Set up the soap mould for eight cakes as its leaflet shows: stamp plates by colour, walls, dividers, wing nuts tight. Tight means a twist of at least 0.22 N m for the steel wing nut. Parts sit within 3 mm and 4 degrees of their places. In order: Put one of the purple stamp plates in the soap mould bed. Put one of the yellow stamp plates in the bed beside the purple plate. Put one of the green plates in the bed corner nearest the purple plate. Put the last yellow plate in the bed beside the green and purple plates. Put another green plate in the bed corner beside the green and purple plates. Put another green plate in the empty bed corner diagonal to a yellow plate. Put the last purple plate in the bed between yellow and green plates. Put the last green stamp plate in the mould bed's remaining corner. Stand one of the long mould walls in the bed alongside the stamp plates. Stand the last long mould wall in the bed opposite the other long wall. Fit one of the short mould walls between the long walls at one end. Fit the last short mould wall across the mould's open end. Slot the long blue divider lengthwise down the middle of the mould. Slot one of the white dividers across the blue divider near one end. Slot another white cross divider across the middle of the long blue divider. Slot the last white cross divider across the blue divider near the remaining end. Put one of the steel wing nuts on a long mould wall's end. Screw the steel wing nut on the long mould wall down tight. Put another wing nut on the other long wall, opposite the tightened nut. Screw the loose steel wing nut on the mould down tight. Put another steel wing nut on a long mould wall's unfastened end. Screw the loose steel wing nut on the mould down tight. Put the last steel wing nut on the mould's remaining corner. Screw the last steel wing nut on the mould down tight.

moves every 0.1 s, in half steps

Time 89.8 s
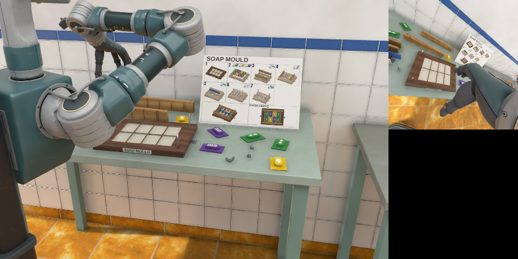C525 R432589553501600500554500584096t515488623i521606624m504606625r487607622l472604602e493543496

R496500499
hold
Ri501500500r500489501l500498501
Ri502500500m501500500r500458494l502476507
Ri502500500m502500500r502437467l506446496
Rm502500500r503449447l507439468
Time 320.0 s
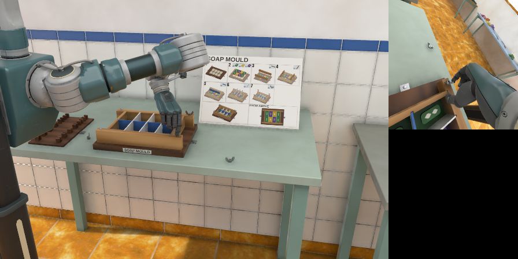C525 R479643564500600500550500413021t515522624i515573626m507544574r490541566l479539560e494562519

R463500550500484500500
R485500562500484500500
R529498542500486500500i500495499
R564500503500486500500i500498500
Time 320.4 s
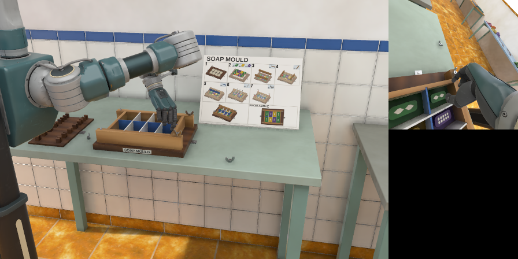C525 R477643575500600499560500420020t515522624i515572625m507544574r490541566l479539560e490562527

R553498460502484500500
R517498438502482500500
R483498442500484498500
R465500457498484498500e505492481
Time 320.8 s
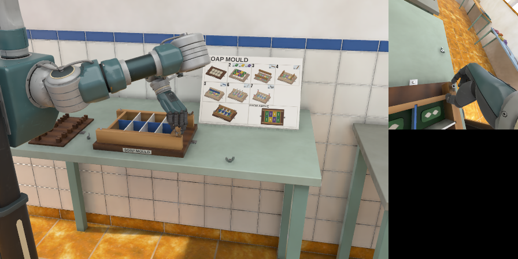C525 R483643565499600501569501427019t515522624i516570625m507544574r490541566l479539560e496561516

R450500483498484500500i499502500
R442498508500486500500
R449500540500486500500
R468500557500484500500
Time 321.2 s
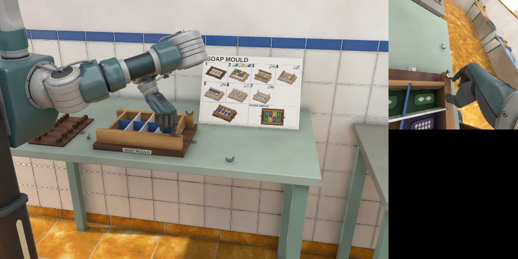C525 R473643565500600500577500436021t515522624i514574626m507544574r490541566l479539560e493560521

R518498550500484500500i501496499
R559500522500484500500i500498500
R561498478502484500500i500499500
R533498447502484500500
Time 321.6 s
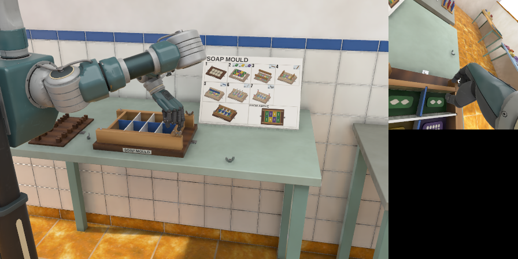C525 R481644571499600500584500445020t515522624i515571625m507544574r490541566l479539560e494560519

R502498440500484498500e519492446
R478500450498484498500i500501500
R458500471498484498500
R442500492500484500500i499501500
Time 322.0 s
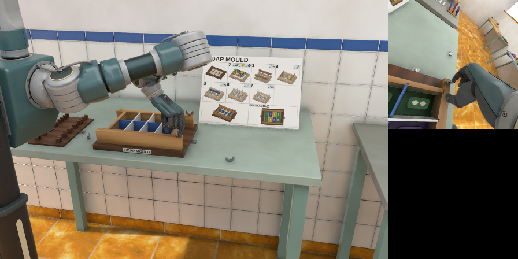C525 R479643561500600500590500456021t515522624i515573625m507544574r490541566l479539560e496559512

R439498524500484500500
R451500546500486500500i500496500
R501500553500486500500i501496500
R550500539500484500500
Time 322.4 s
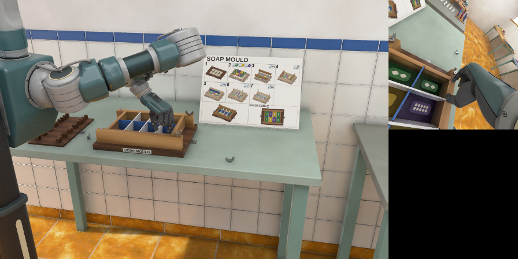C525 R471644569500600500594500466020t515522624i515572626m507544574r490541566l479539560e493559521

R565498497500484500500
R548498459502484500500e524496433
R518498442502484500500
R495498446500484498500
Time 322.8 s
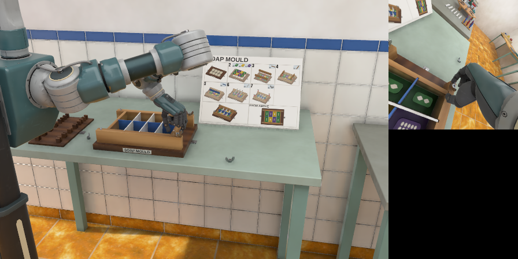C525 R481643564499600500597501477019t515522624i516570625m507544574r490541566l479539560e497558508

R468500460498484498500i499502500
R447500479498484500500
R436500505500484500500
R442500531500484500500i499496499
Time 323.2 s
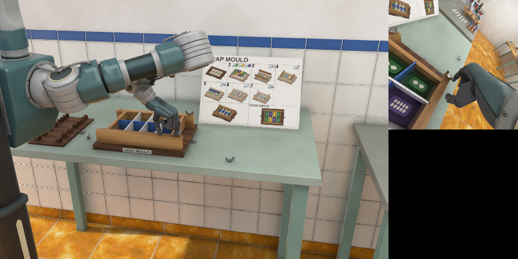C525 R473644559500600500599500489022t515522624i514575626m507544574r490541566l479539560e497558509

R485498552500484500500i500495499
R535498555500486500500
R560498516500486500500i501499500e518518452
R555500473500484500500e531536416
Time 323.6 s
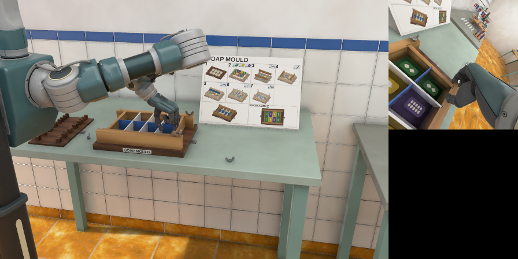C525 R476644568500600499600500500020t515522624i515571625m507544574r490541566l479539560e497559510

R535500449502484500500e528540405
R515498448502484498500e518528418
R502498466
Ri499501500
